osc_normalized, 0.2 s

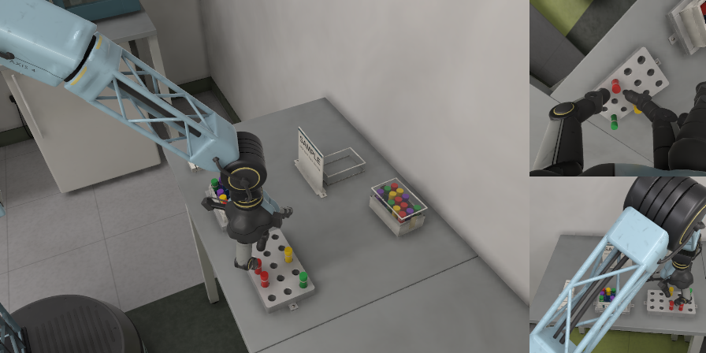R 613 -432 94, 5 4 -100, 78 62 6, 25, tips 0 -25 176, 30 124 157, 0 23 178, -30 122 159. Base. Camera 349 -1009 910, 34 65 -68, 86 -50 -5

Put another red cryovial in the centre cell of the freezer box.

[0.001, -0.003, 0.001, -0.001, 0.011, -0.008, 0.67, 0.000, 0.000, 0.000, 0.000, 0.000, 0.000, 0.000, 0.000, 0.000, 0.000, 0.000, 0.000, 0.000, 0.000, 0.000]
